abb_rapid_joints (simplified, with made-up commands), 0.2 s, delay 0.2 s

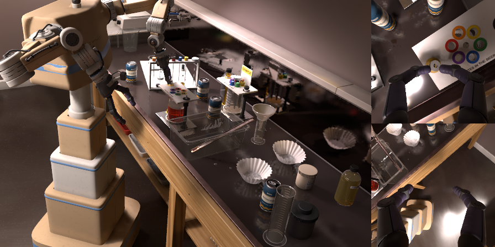R joints 100 80 -69 117 -84 3 -139, 414 -421 370, 54 17 -82, 3 -98 -18, 84, tips 0 -51 146, 0 50 146. L joints 108 30 -122 127 -69 -20 -72, 375 255 188, 33 9 -94, 24 -97 -1, 15, tips 0 20 130, 0 -12 130. Torso joints 632. Base. Camera 885 -1582 1059, -19 84 -50, 96 26 7
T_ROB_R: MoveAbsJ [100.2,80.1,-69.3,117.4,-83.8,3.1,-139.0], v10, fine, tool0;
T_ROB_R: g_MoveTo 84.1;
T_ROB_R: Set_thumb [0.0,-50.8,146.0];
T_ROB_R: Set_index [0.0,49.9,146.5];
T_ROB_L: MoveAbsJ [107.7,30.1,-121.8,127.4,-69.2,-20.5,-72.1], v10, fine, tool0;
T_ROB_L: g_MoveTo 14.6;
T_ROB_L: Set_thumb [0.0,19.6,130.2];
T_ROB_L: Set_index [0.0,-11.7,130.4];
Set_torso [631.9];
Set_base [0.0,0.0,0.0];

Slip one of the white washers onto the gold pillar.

T_ROB_R: MoveAbsJ [100.2,80.0,-69.3,117.2,-83.9,3.1,-139.0], v10, fine, tool0;
T_ROB_R: g_MoveTo 84.4;
T_ROB_R: Set_index [0.0,50.1,146.5];
T_ROB_L: MoveAbsJ [105.9,30.0,-122.5,126.4,-68.4,-22.2,-73.0], v40, fine, tool0;
T_ROB_L: g_MoveTo 0.0;
T_ROB_L: Set_thumb [0.0,11.9,127.1];
T_ROB_L: Set_index [0.0,-1.1,125.6];
Set_base [0.1,-0.1,0.0];
